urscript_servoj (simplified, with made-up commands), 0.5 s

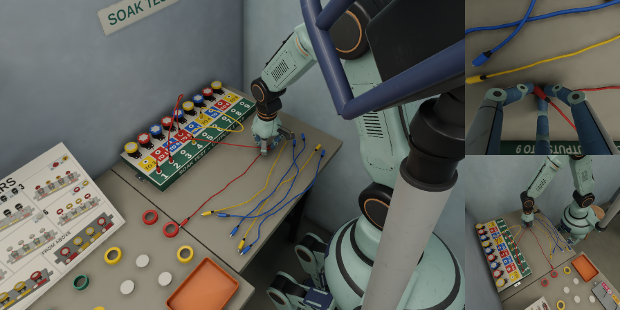R joints 13 15 121 1 33 -71, 367 -98 15, -1 -3 -100, 54 84 -3, 16, tips 0 -25 147, 11 5 147, -9 6 147. Torso joints 169. Base. Camera -1 489 781, 43 -49 -76, -77 -64 -3
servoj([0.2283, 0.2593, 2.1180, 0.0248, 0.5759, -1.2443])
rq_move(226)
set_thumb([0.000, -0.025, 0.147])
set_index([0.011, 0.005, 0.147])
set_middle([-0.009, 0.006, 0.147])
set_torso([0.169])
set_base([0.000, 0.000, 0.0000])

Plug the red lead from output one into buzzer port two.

servoj([0.1220, 0.3032, 2.0524, -0.2619, 0.7004, -0.9032])
rq_move(229)
set_thumb([0.000, -0.022, 0.145])
set_index([0.009, 0.007, 0.147])
set_middle([-0.009, 0.005, 0.147])
set_base([0.000, 0.000, 0.0001])
